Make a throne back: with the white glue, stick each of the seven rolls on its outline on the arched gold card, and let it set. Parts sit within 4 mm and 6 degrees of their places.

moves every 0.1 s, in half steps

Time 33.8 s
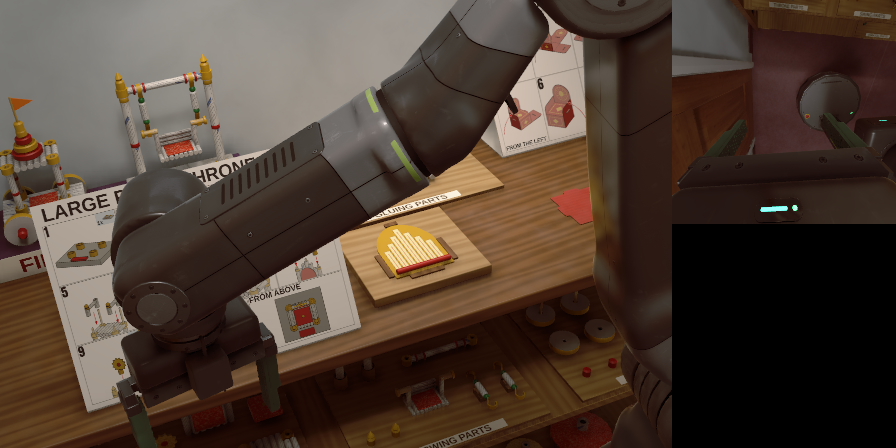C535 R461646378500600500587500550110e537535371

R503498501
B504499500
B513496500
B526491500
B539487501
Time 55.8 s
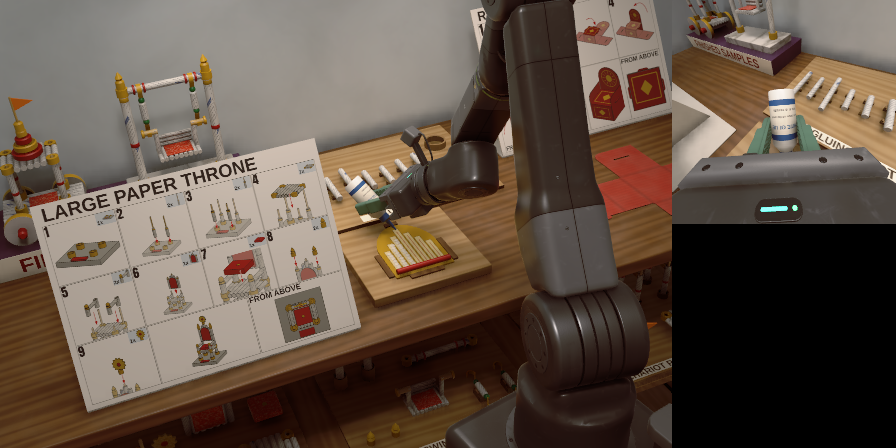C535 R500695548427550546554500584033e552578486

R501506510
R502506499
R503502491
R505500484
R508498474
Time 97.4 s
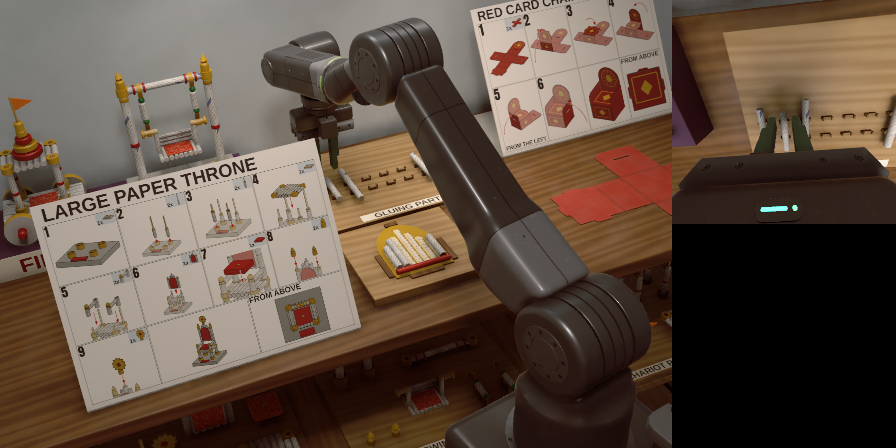C535 R482700588500600500594500534021e514612506

R499526498
R499532498
R501526497
R501516496
hold
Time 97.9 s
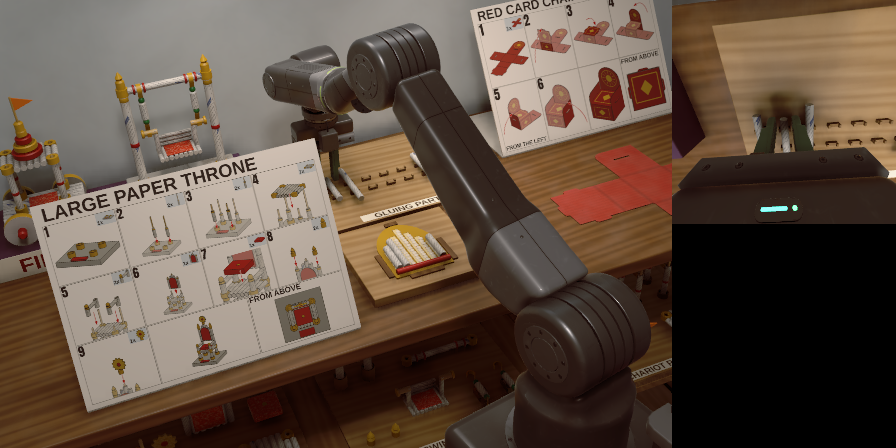C535 R482707588500600500594500534021e513614507

hold
hold
R502498499500500500488
hold
hold
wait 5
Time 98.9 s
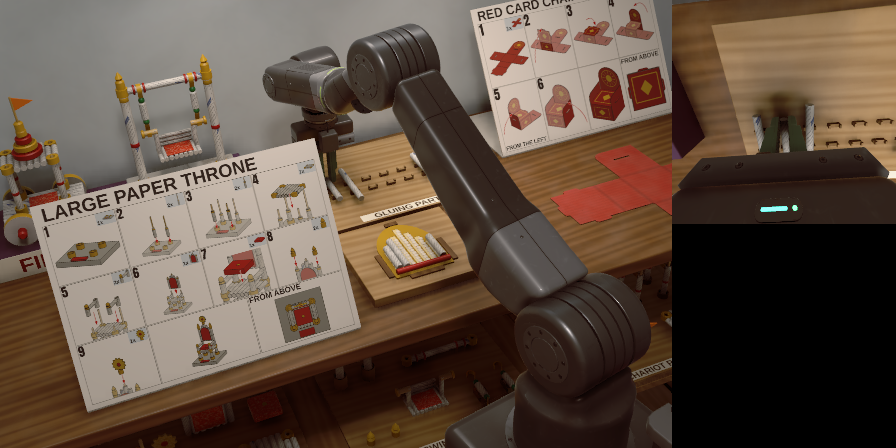C535 R482707588500600500594500534011e513614507

R499484498
R503466495
R513450481
R528444463
R547460440
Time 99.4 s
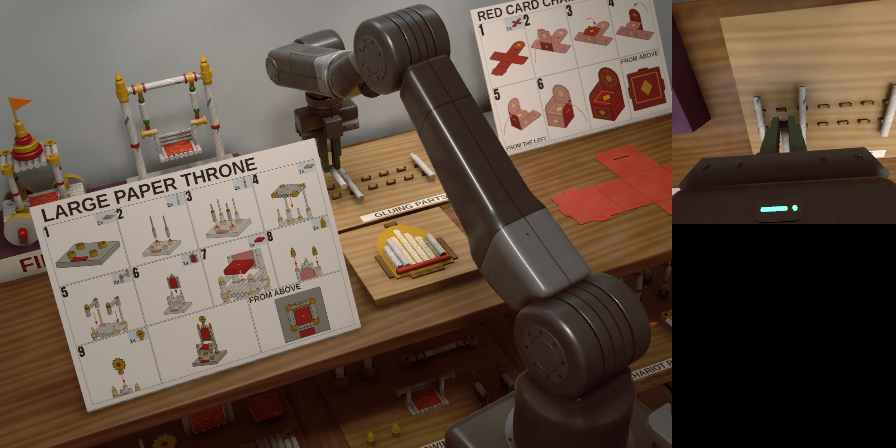C535 R486697583500600501594500534011e516606503

R560482421
R565496411
R567498410
R567500410
R567502410
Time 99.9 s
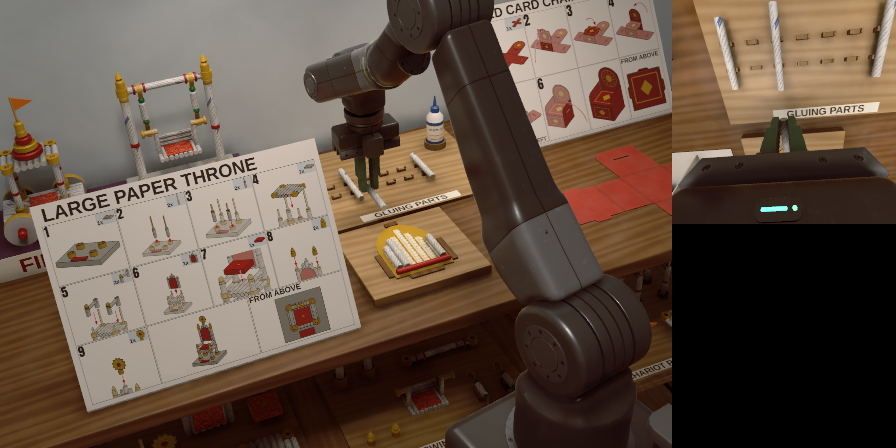C535 R504696559500600501594500534011e527586488

R567504410
R566506413
R559512419
R551516430
R536514450
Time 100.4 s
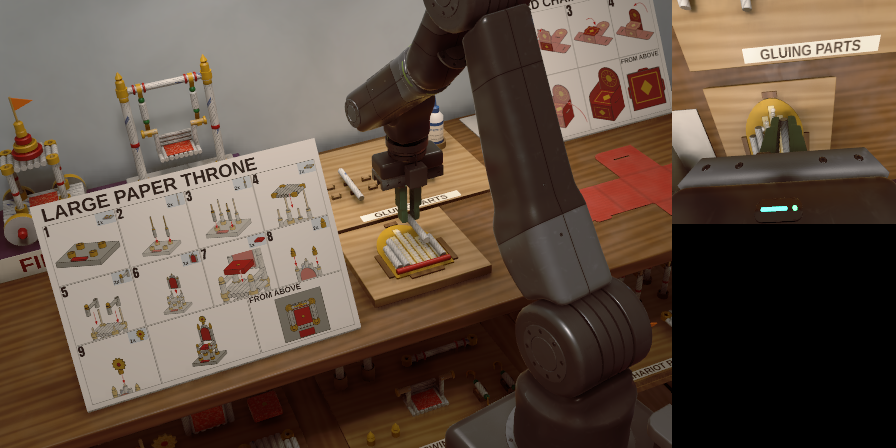C535 R519700538500600501594500534011e536576475

R523508469
R512504485
hold
hold
hold
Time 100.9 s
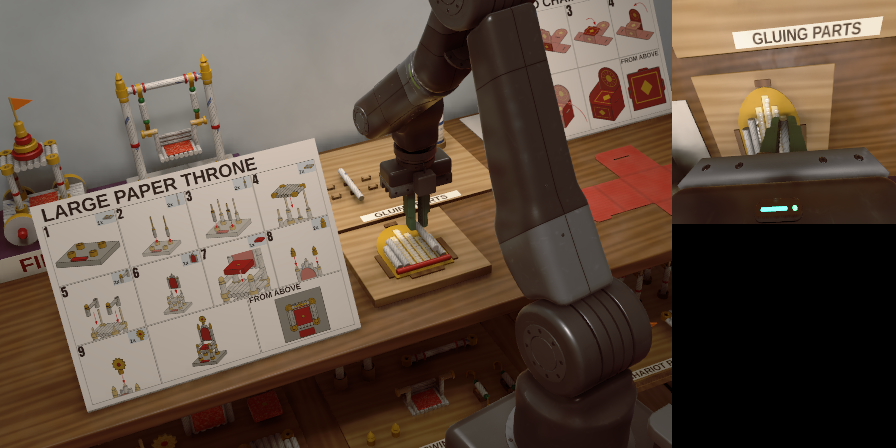C535 R521701535500600500594500534011e537574474

R501508497
R503516495
R503520495
R501518496
R501512497
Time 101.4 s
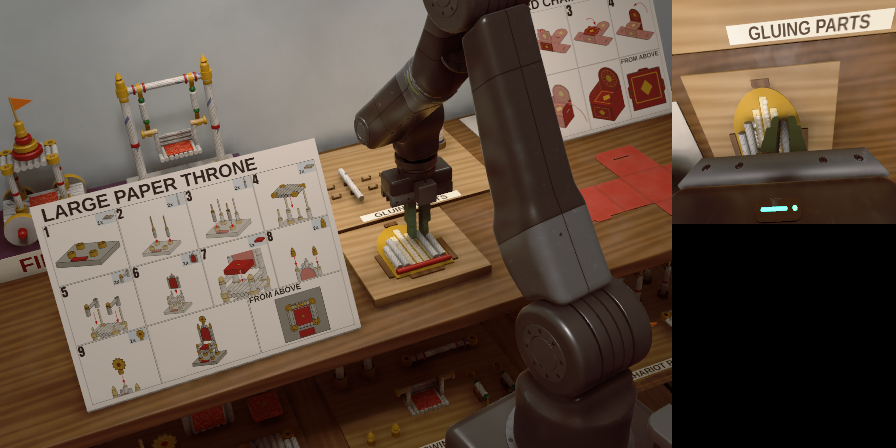C535 R522705535500600500594500534011e536576476

hold
hold
R501498497
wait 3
R500498500500500500511
hold
hold
